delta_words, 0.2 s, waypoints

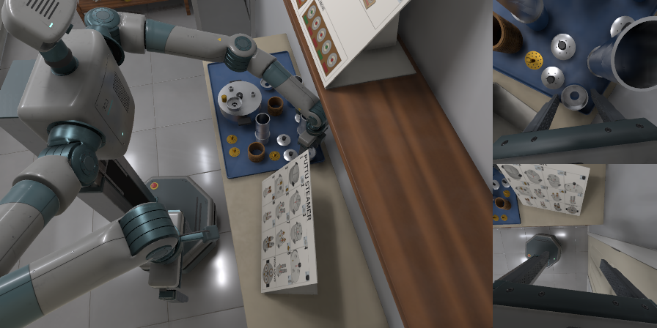R -162 735 141, 0 100 0, 1 0 -100, 128. L 211 1170 668, -1 100 0, 68 0 74, 79. Base. Camera 1209, -3 88 47, 100 4 0

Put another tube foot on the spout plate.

R right 0 L down 9 tipaway 0 B500500500
